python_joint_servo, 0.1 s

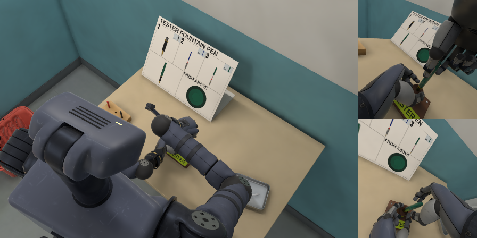R joints 43 9 -74 94 7 -103 95, 492 7 138, 0 0 -100, 90 -44 0, 27, tips 14 26 124, 23 68 126, 6 68 125, -10 40 62, -21 40 56. L joints 11 21 -64 91 -51 -51 158, 488 12 64, 58 -65 -50, -74 -67 0, 15, tips 15 -26 124, 15 -68 126, 7 -44 71, -10 -40 63, -22 -40 56. Torso joints 861. Base. Camera -85 -263 1274, 47 24 -85, 45 -89 0
right.servo_j([0.758, 0.153, -1.293, 1.642, 0.125, -1.797, 1.650])
right.gripper.move(0.027)
right.move_thumb(0.014, 0.026, 0.124)
right.move_index(0.023, 0.068, 0.126)
right.move_middle(0.006, 0.068, 0.125)
right.move_ring(-0.010, 0.040, 0.062)
right.move_little(-0.021, 0.040, 0.056)
left.servo_j([0.184, 0.369, -1.111, 1.591, -0.887, -0.888, 2.766])
left.gripper.move(0.015)
left.move_thumb(0.015, -0.026, 0.124)
left.move_index(0.015, -0.068, 0.126)
left.move_middle(0.007, -0.044, 0.071)
left.move_ring(-0.010, -0.040, 0.063)
left.move_little(-0.022, -0.040, 0.056)
torso.move(0.861)
base.move(0.000, 0.000, 0.000)

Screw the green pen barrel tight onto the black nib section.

right.servo_j([0.774, 0.150, -1.276, 1.675, 0.137, -1.839, 1.636])
right.gripper.move(0.026)
right.move_thumb(0.015, 0.026, 0.124)
right.move_index(0.024, 0.067, 0.126)
right.move_middle(0.006, 0.067, 0.125)
right.move_ring(-0.010, 0.039, 0.065)
right.move_little(-0.021, 0.039, 0.059)
left.servo_j([0.151, 0.432, -1.099, 1.686, -0.873, -0.906, 2.742])
left.move_middle(0.007, -0.044, 0.073)
left.move_ring(-0.010, -0.040, 0.065)
left.move_little(-0.021, -0.040, 0.057)
